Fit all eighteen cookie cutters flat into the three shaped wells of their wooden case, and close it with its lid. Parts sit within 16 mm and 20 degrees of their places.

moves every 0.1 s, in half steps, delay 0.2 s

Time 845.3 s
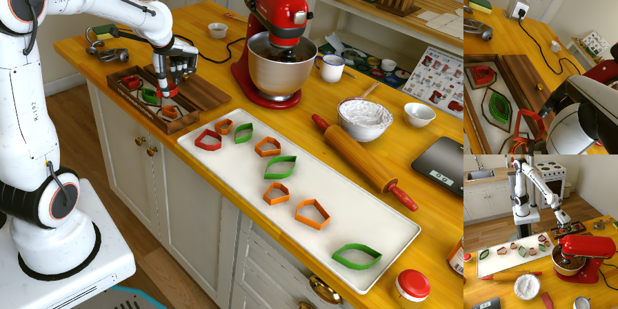C541 R459658512502600498524501597029t521532677i522601678m509563592r485560581l469559574e421551393

R410506587504446506500
R414512582504448506500t501506499
R430516567504458506500
R450518549504470506500
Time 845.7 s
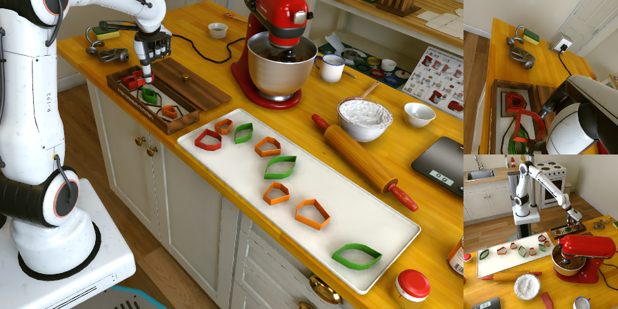C541 R438659531502600498482502598029t521532677i522601678m509563592r485560581l469559574e424555409

R471516529505482504500
R489508513503492503500
hold
R501498498
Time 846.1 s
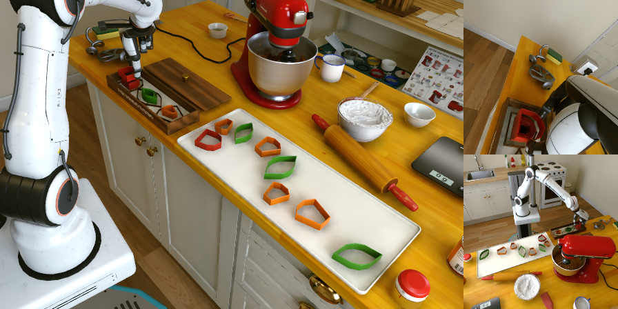C541 R427663543501600499458501591029t522532676i522601678m509563592r485560581l469559574e425561422

hold
hold
hold
hold
